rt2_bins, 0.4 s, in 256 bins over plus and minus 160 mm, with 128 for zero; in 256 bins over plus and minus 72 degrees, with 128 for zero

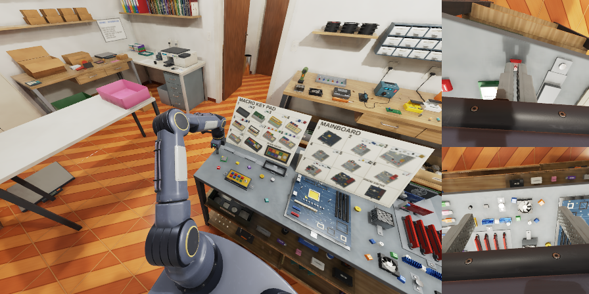R 315 -477 268, 0 0 -100, 0 100 0, 110. L 569 368 23, 0 0 -100, 98 18 0, 4. Base. Camera 42 41 695, 60 35 -71, 50 -86 0

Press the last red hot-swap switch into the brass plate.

0 128 128 128 128 128 128 0 128 128 138 128 128 128 255 128 128 128
